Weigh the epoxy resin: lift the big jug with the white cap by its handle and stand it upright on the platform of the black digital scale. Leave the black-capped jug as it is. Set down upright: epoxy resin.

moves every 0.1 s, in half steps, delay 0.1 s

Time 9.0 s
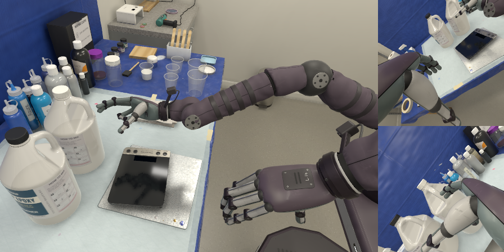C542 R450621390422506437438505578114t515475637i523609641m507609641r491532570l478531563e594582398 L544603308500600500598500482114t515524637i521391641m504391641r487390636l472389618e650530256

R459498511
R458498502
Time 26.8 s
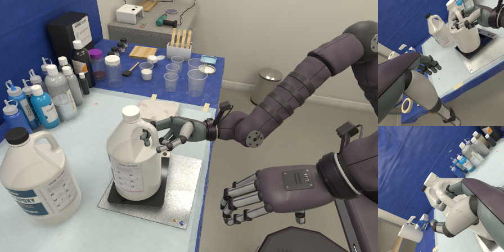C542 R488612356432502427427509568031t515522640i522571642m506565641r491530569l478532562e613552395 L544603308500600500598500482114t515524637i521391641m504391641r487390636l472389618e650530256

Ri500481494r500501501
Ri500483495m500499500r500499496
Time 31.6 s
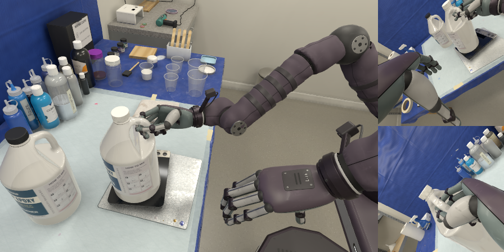C542 R481610364439501421421505561000t518552634i521558640m505535635r491536558l477536551e610558403 L544603308500600500598500482114t515524637i521391641m504391641r487390636l472389618e650530256

R530520504t500497500i500504500m500504500e498506508
R524520505500500506500t500493501i500505500m500508501r500500501e496508505
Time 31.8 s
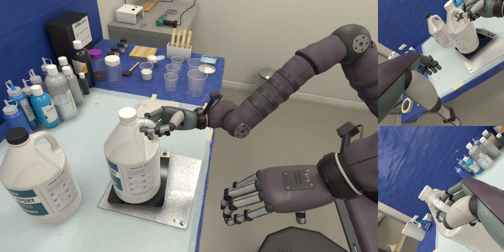C542 R484611364439499421421503561000t518551634i520561640m505536635r491536558l477536551e611557404 L545603308500600500598500482114t515524637i521391641m504391641r487390636l472389618e650530256

R516518502t498480504i502513500m500517503r500500504l501498505
Rt497477506i503514500m500515504r500497507
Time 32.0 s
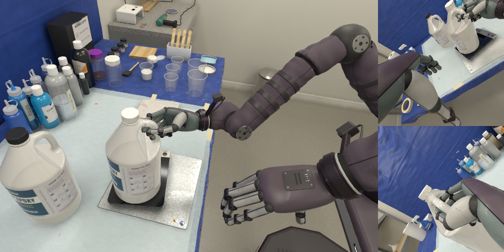C542 R485612364439498421421502561000t518547634i520564640m505540635r491536558l477536552e611557404 L544603308500600500598500482114t515524637i521391641m504391641r487390636l472389618e650530256

Rt497481504i503508500m501517504r500498507l500498505
Rt499490502i502497500m501511503r500498506l500498505
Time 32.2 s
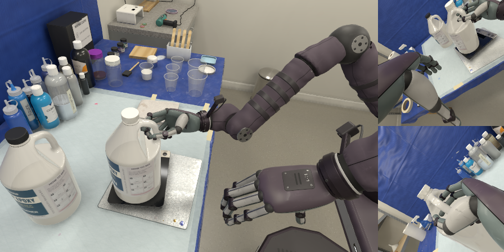C542 R486613365439498421421502561022t515528639i523575640m505554639r491534565l477534557e610558404 L544603308500600500598500482114t515524637i521391641m504391641r487390636l472389618e650530256

Rt500495501i500491500r500498505l500498505
Ri500490500l500499504
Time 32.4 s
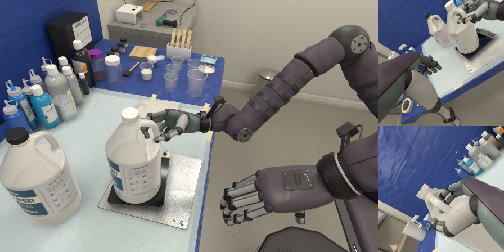C542 R486613365439498421421502561027t515525639i524572640m506560640r491533567l477532559e610558404 L544603308500600500598500482114t515524637i521391641m504391641r487390636l472389618e650530256

Rt500498500i500492500
Rr500500501l500500501
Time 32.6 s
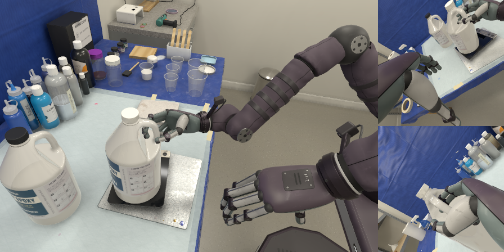C542 R486613365439498421421502561025t515523640i524564641m506561640r491532570l477532562e610558404 L544603308500600500598500482114t515524637i521391641m504391641r487390636l472389618e650530256

R504498501
hold
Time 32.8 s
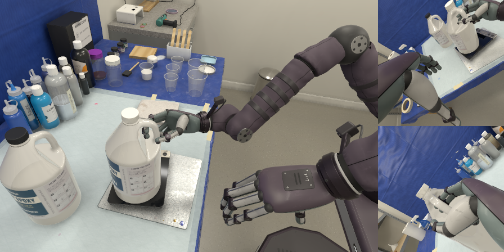C542 R486614365439499421421502561025t515522639i524562640m506561640r491532570l477532562e610558404 L544603308500600500598500482114t515524637i521391641m504391641r487390636l472389618e650530256

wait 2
R504498499t500493500i500507500m500508500
R506498500t500483500i500517500m500518500
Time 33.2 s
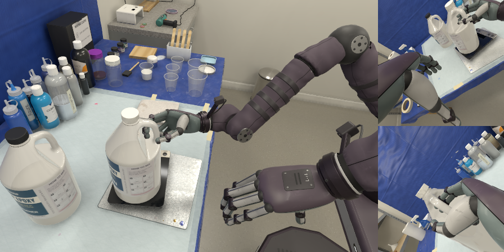C542 R486613365439499421421502561025t515522639i524562641m506562640r491532570l477532562e610558404 L544603308500600500598500482114t515524637i521391641m504391641r487390636l472389618e650530256

R509498498t500484500i500516500
R509498498
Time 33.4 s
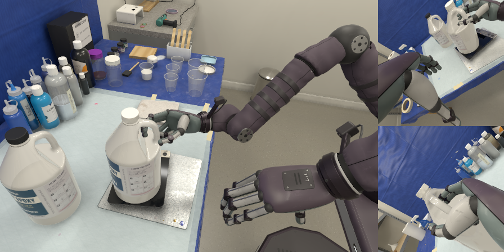C542 R487614365439499421421502561049t515510640i524574641m506574641r491532570l477532562e610558404 L544603308500600500598500482114t515524637i521391641m504391641r487390636l472389618e650530256

R509498496
R511496497
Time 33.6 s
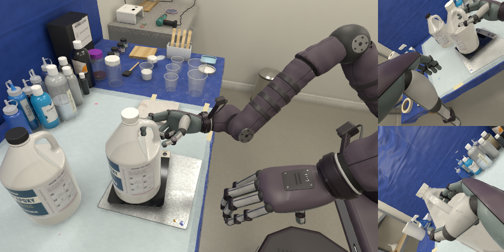C542 R487614365439499421421502561059t515505639i524579641m506579640r491532570l477532562e611558404 L544603308500600500598500482114t515524637i521391641m504391641r487390636l472389618e650530256

R511496497
R513496499t500495500i500505500m500505500
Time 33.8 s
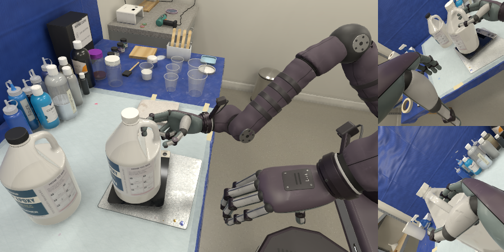C542 R488614364439499421421502561060t515505639i524580641m506579640r491532570l477532562e611557404 L544603308500600500598500482114t515524637i521391641m504391641r487390636l472389618e650530256

R513498506
R513498514t500494500i500505500m500506500
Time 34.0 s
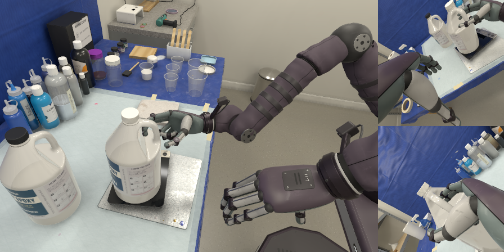C542 R489614364439499421421502561068t515501640i524583641m506583640r491532570l477532562e612557404 L544603308500600500598500482114t515524637i521391641m504391641r487390636l472389618e650530256

R515498521t500496500i500503500m500504500
R518498526t500495500i500505500m500505500
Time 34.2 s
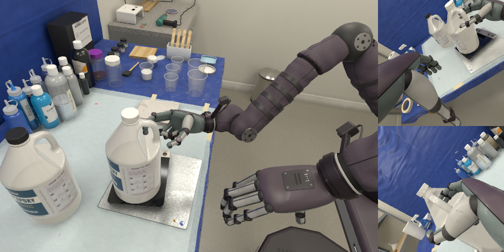C542 R490614366438499421421502562073t515498640i524585641m506586640r491532570l477532562e612556405 L544603308500600500598500482114t515524637i521391641m504391641r487390636l472389618e650530256

R522498531
R526498539t500495500i500506500m500505500
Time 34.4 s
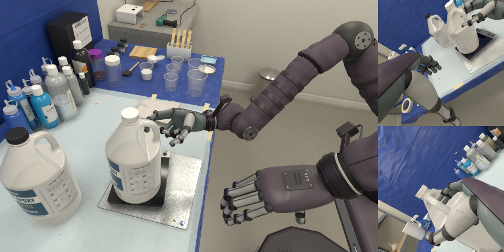C542 R491614368439499421421502561079t515495640i524589641m506589640r491532570l477532562e613556407 L544603308500600500598500482114t515524637i521391641m504391641r487390636l472389618e650530256

R530498546t500494500i500506500m500506500
R538496550i500505500m500505500
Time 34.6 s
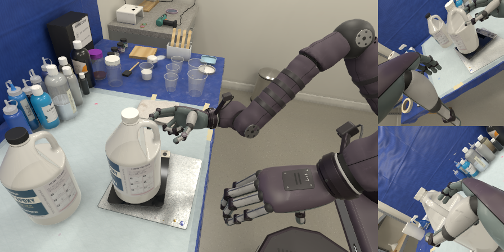C542 R493614372438499421421502562086t515492640i524593641m506592640r491532570l477532562e615555409 L544603308500600500598500482114t515524637i521391641m504391641r487390636l472389618e650530256

R551492542t500486498i500514500m500515500
R565486529t500485498i500515500m500515500
